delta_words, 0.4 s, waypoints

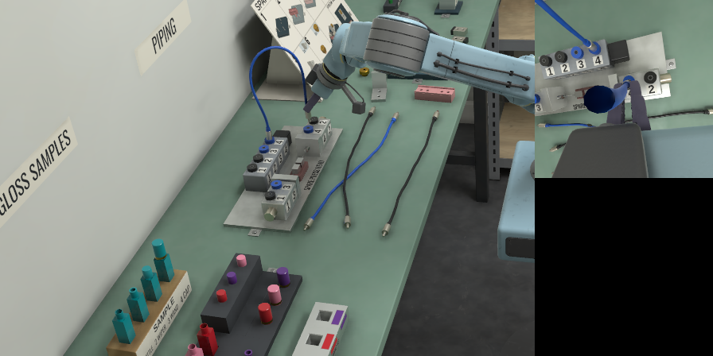R -51 980 1759, -57 79 21, 35 0 94, 8. Base. Camera 1901, -8 55 83, 99 15 0

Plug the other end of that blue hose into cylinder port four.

R left 2 down 6 tipleft 1 close 8 B500500500
